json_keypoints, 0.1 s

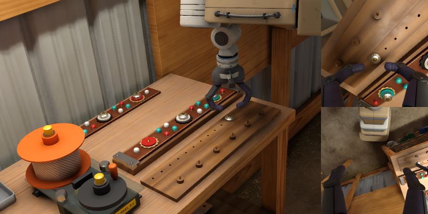R 284 16 303, 0 0 -100, 0 100 0, 126, tips 0 -74 146, 0 74 147. L 377 341 47, -1 0 -100, 34 94 0, 38, tips 0 28 130, 0 -27 131. Base. Camera -618 887 717, 83 -28 -49, -37 -92 -11
{"right": {"points": [284.6, 16.6, 423.4, 284.4, -56.8, 303.5, 284.4, 89.3, 303.2], "thumb": [0.0, -74.4, 146.1], "index": [0.0, 73.6, 146.7]}, "left": {"points": [378.4, 341.1, 166.5, 387.1, 368.7, 46.5, 367.2, 313.8, 46.6], "thumb": [0.0, 27.9, 130.0], "index": [0.0, -27.1, 130.6]}, "base": [0.0, 0.0, 0.000]}

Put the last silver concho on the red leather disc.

{"left": {"points": [378.7, 341.6, 156.9, 387.4, 369.2, 36.8, 367.5, 314.3, 36.9], "index": [0.0, -27.7, 130.6]}}
